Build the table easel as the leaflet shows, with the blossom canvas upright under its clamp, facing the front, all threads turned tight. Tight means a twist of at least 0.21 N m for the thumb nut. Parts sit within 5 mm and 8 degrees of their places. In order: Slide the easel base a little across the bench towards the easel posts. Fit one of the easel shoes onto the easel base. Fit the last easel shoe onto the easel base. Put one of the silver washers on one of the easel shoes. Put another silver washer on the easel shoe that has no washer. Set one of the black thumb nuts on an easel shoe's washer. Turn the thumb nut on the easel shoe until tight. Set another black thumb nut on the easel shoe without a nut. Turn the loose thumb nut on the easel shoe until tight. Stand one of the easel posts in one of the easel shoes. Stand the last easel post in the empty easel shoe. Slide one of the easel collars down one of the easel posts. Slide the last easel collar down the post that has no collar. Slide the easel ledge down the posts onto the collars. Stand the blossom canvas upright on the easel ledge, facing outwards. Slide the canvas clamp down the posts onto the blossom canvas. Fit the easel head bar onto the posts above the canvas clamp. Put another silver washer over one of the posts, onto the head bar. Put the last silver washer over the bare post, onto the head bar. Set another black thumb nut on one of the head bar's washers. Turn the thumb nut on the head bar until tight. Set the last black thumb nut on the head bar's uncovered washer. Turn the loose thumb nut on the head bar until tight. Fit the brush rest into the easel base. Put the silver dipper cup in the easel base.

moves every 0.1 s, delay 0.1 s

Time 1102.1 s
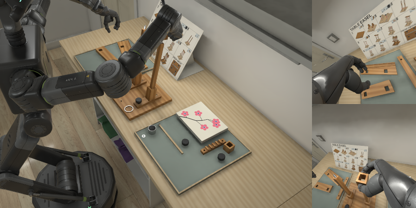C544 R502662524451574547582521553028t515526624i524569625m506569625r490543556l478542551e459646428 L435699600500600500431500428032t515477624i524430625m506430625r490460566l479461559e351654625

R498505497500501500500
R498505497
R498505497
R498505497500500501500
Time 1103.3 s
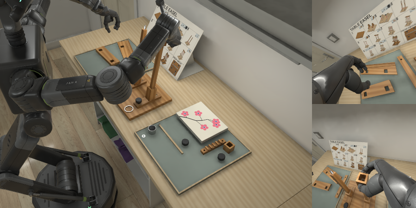C544 R500669523451574546583522552028t515526624i524569625m506569625r490543556l478542551e460649425 L435699600500600500431500428032t515477624i524430625m506430625r490460566l479461559e351654625

hold
Rt504527491
hold
hold
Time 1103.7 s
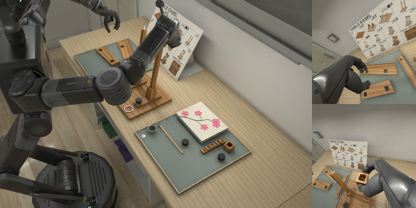C544 R500669522451574546583522552028t515526624i524569625m506569625r490543556l478542551e460650424 L435699600500600500431500428032t515477624i524430625m506430625r490460566l479461559e351654625

hold
R499499498
R499498497
hold
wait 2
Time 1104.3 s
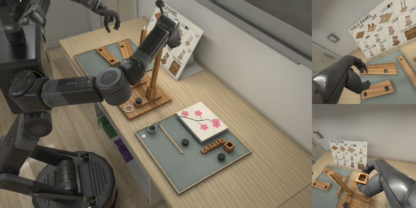C544 R500669522451574546583522552028t516526624i524569625m506569625r490543556l478542551e460650424 L435699600500600500431500428032t515477624i524430625m506430625r490460566l479461559e351654625

R497509497e500500496
R495518496
R494526495
R494528495
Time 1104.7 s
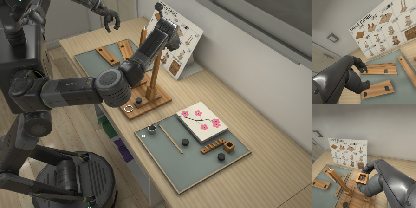C544 R499674521451574546583522552028t516526624i524569625m506569625r490543556l478542551e460650422 L435699601500600500431500428032t515477624i524430625m506430625r490460566l479461559e351653625

R494530495
R493531494
R494530494
R493530495
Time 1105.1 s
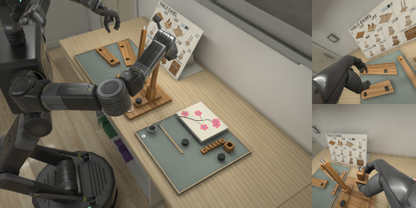C544 R497685520451574546583522552028t516526624i524569625m506569625r490543556l478542551e460656418 L435699600500600500431500428032t515477624i524430625m506430625r490460566l479461559e351653625

R494529495e499510492
R493530495
R494529494
R493531494
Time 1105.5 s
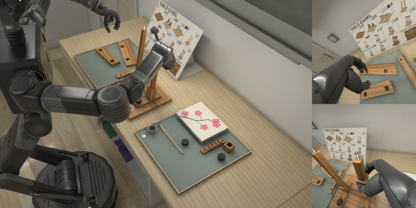C544 R495697519451574546583522552028t516526624i524569625m506569625r490543556l478542551e460660415 L435699600500600500431500428032t515477624i524430625m506430625r490460566l479461559e351653625

R493529495
R493530494
R493529494
R493530494e499511495
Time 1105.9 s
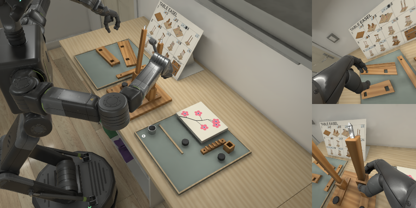C544 R493708517451574546583522552028t515526624i524569625m506569625r490543556l478542551e459666412 L435699600500600500431500428032t515477624i524430625m506430625r490460566l479461559e351653625

R493530495e499509496
R493530494
R494525495
R495519495
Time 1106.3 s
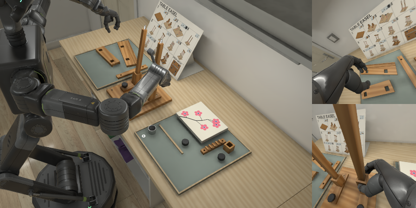C544 R491720516451574546583522552028t515526624i524569625m507569625r490543556l478542551e459670410 L435699601500600500431500428032t515477624i524430625m506430625r490460566l479461559e351654625

R496513496
R497509497t503526491m499487495
R497505497
R498502498
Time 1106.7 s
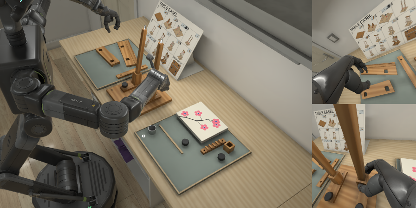C544 R490725515451574546583522552028t515526624i524569625m506570625r490543556l478542551e459673410 L435699601500600500431500428032t515477624i524430625m506430625r490460566l479461559e351654625

hold
R499500498499500500500t503527491m499485495
hold
hold
R499499499500500500500
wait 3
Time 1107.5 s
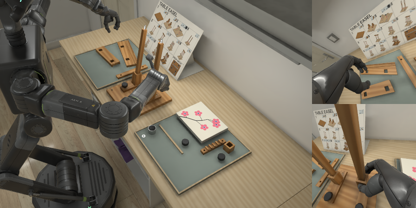C544 R490725515452574546583521552028t515526624i524569625m506570625r490543556l478542551e459673410 L435699600500600500431500428032t515477624i524430625m506430625r490460566l479461559e351654625

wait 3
Rt504528490i497484495
Rt503520494i498489497m500490497
Rt501506499i500497499m500497499
Rt500499500i501500500m500501500
Rt500499500i501501500m500501500
Rt500498500i500502500m500502500
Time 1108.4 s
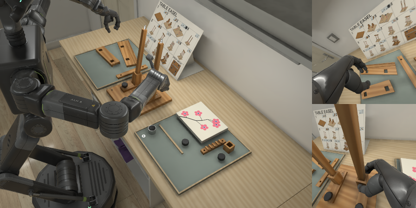C544 R490725515451574546583522552032t515524624i524571625m507571625r490543556l478542551e459673410 L435699600500600500431500428032t515477624i524430625m506430625r490460566l479461559e351654625

Rt500498500i500502500m500502500
Rt500493500i499506500m500506500r500499502l500499501
Rt500492500i500507500m500507500r500498504l500499504
Ri500505500m500505500r500499503l500499503
Rm500501500r500499506l501499505
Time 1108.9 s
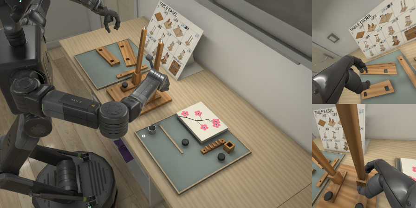C544 R490725515451574546583522552044t515518624i524577625m507577625r490542558l478541552e459673410 L435699600500600500431500428032t515477624i524430625m506430625r490460566l479461559e351654625

Rl500500503
Rr500499505l500500503
Rr500500502
Rr500500502
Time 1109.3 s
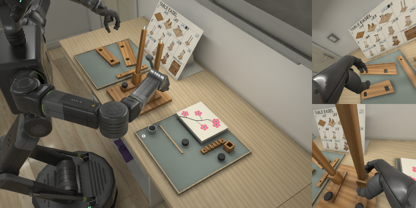C544 R490725515451574546583522552048t515515624i524579625m507578625r490540565l478540557e459673410 L435699600500600500431500428032t515477624i524430625m506430625r490460566l479461559e351654625

Rl501500501
hold
R503498495 L500499505500499500500
R507497489l500499501 L503499515500497500500
R514495481 L506499529500493500500
R518494474 L509498541500489500500
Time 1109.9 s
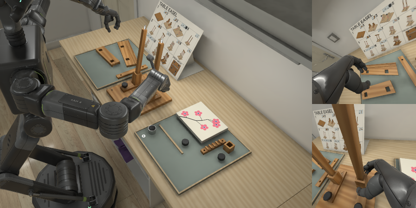C544 R491725514451574546583522552048t515515624i524579625m507578625r490540566l479540559e458673409 L436699603500600500432500427032t515477624i524430625m506430625r490460566l479461559e350654625

R520494469498499498500 L510498550501485500500
R517494467496498495500 L511498554501481500500
R512493465493495489500 L511499555501479500500
R506493461490492485500e490485479 L511499554501478499500e515492498
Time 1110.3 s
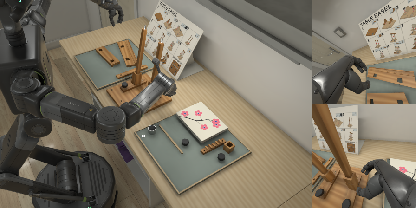C544 R498723503453576544583521552048t515515624i524579625m507578625r490540566l478539559e456674404 L440699620499600500446499416032t515477624i524430625m506430625r490460566l479461559e351655625

R501493460487490482500 L511499553501480499500e518490497
R498493463486490480500 L511497552501483499500
R497494466486490479500 L509498544501488500500
R497495467487490480500 L507498534501493500500
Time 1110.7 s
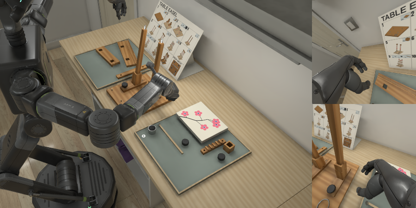C544 R500721489467591527580511559048t515515624i524579625m507578625r490540566l478539559e452668396 L445700641500600500469500405032t515477624i524430625m506430625r490460566l479461559e357652624

R497495464487490481500 L504499520501496500500
R496495460487490482500 L502498508
R497495460489492484500
R498496466493494489500e483496479
